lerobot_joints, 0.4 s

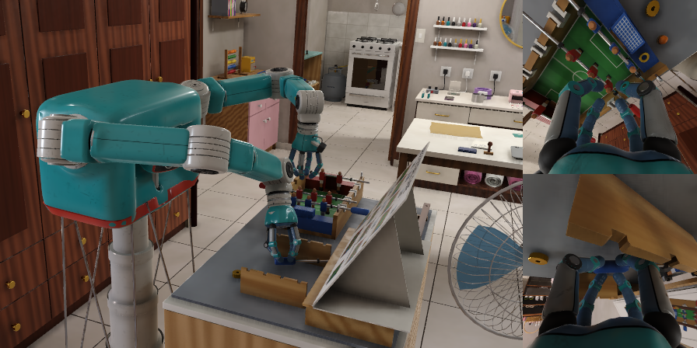R joints 97 8 -99 76 -100 88 -77, 470 -21 50, 30 -40 -86, 90 -17 39, 21, tips 0 -19 121, 20 0 123, 0 16 123, -15 0 122. L joints 73 76 -65 117 -84 89 -31, 403 304 156, 0 0 -100, 3 -100 0, 27, tips 0 20 123, 20 0 123, 0 -20 123, -20 0 123. Torso joints 488. Base. Camera 852 -1131 675, -36 87 -33, 92 39 4
{"right_j1.pos": 96.8, "right_j2.pos": 8.3, "right_j3.pos": -98.6, "right_j4.pos": 75.7, "right_j5.pos": -100.0, "right_j6.pos": 88.4, "right_j7.pos": -77.1, "right_grip.pos": 17, "right_thumb_x.pos": 0.0, "right_thumb_y.pos": -18.9, "right_thumb_z.pos": 121.0, "right_index_x.pos": 19.9, "right_index_y.pos": 0.0, "right_index_z.pos": 123.3, "right_middle_x.pos": 0.0, "right_middle_y.pos": 15.9, "right_middle_z.pos": 123.0, "right_ring_x.pos": -15.1, "right_ring_y.pos": 0.0, "right_ring_z.pos": 122.4, "left_j1.pos": 73.5, "left_j2.pos": 75.7, "left_j3.pos": -64.6, "left_j4.pos": 117.2, "left_j5.pos": -83.7, "left_j6.pos": 89.1, "left_j7.pos": -30.8, "left_grip.pos": 21, "left_thumb_x.pos": 0.0, "left_thumb_y.pos": 20.4, "left_thumb_z.pos": 123.2, "left_index_x.pos": 20.4, "left_index_y.pos": 0.0, "left_index_z.pos": 122.7, "left_middle_x.pos": 0.0, "left_middle_y.pos": -20.0, "left_middle_z.pos": 123.3, "left_ring_x.pos": -20.3, "left_ring_y.pos": 0.0, "left_ring_z.pos": 123.2, "t1.pos": 487.9, "forward.pos": 0.0, "left.pos": 0.0, "turn_left.pos": 0.0}

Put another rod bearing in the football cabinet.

{"right_j1.pos": 95.7, "right_j2.pos": 6.9, "right_j3.pos": -99.5, "right_j4.pos": 73.5, "right_j5.pos": -100.1, "right_j6.pos": 88.2, "right_j7.pos": -78.3, "right_grip.pos": 5, "right_thumb_x.pos": 0.0, "right_thumb_y.pos": 1.1, "right_thumb_z.pos": 110.0, "right_index_x.pos": -18.1, "right_index_y.pos": 1.0, "right_index_z.pos": 94.3, "right_middle_x.pos": 0.0, "right_middle_y.pos": -21.1, "right_middle_z.pos": 92.0, "right_ring_x.pos": 17.9, "right_ring_y.pos": 1.0, "right_ring_z.pos": 95.4, "left_j1.pos": 73.5, "left_j2.pos": 75.7, "left_j3.pos": -64.6, "left_j4.pos": 117.3, "left_j5.pos": -83.7, "left_j6.pos": 89.1, "left_j7.pos": -30.8, "left_grip.pos": 22, "left_thumb_x.pos": 0.0, "left_thumb_y.pos": 20.6, "left_thumb_z.pos": 122.9, "left_index_x.pos": 19.7, "left_index_y.pos": 0.0, "left_index_z.pos": 122.7, "left_middle_x.pos": 0.0, "left_middle_y.pos": -19.4, "left_middle_z.pos": 123.3, "left_ring_x.pos": -20.4, "left_ring_y.pos": 0.0, "left_ring_z.pos": 123.1, "t1.pos": 487.9, "forward.pos": 0.1, "left.pos": 0.0, "turn_left.pos": 0.0}
